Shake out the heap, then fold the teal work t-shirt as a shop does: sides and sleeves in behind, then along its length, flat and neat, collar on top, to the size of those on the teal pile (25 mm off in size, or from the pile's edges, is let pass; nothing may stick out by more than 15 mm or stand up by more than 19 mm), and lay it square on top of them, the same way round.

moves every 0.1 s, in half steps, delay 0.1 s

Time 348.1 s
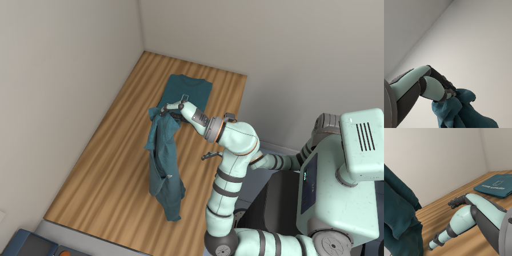C556 R538766383422535448444500583081t513490603i518589604m503590605e653780399 L496636358418549529547587485000t512468605i518459605m504457606e535690293

hold
hold
hold
hold
hold
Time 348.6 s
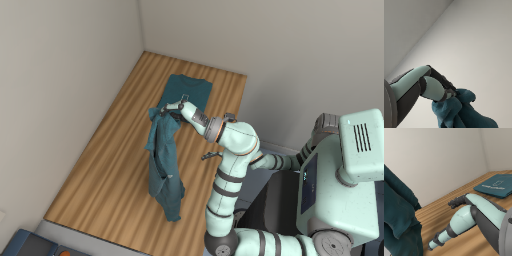C556 R538766383422535448444500583081t513490603i518589604m503590605e653780399 L496636358418549529546587485000t512467605i518459605m504457606e535690293

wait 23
R479498476498502500500e471500496
R456500452498504502500e443500493
R446502444498504502500e435498493
R446502446498504502500e433496493 L502498498
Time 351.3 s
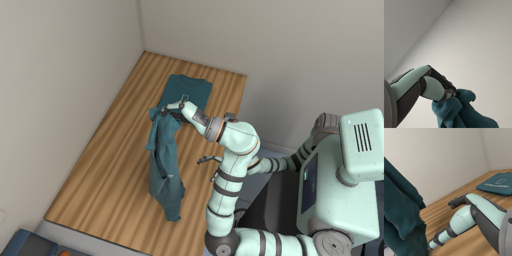C556 R530766375420533449446500584081t513490603i518589604m503590605e643780398 L496636358418549529547587485000t512467605i518459605m504457606e535690293

R448500445498504502500e431492494
R450500447498504502500e432490496
R455500458e435486501
R459502470e440484508
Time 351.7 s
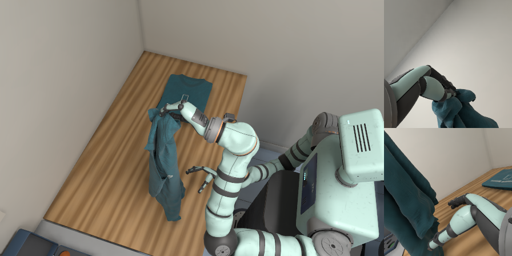C556 R518767364418531451449500586081t513490603i518589604m503590605e629778396 L496636358418549529547587485000t512467605i518459605m504457606e535690293

R460500473e443482510
R460500475e442480508
R458500476e444478505
R463500477e447478503
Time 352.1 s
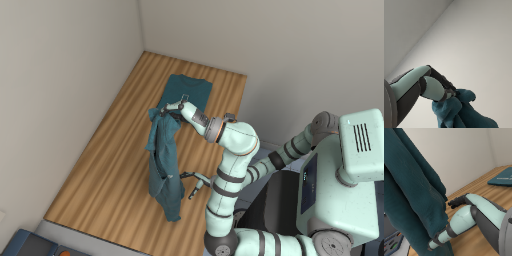C556 R508768358418531451449500586081t513490603i518589604m503590605e616773398 L496636358418549529547587485000t512467605i518459605m504457606e535690293

R479498486e467486500
R495496495e488494500
hold
R504496501
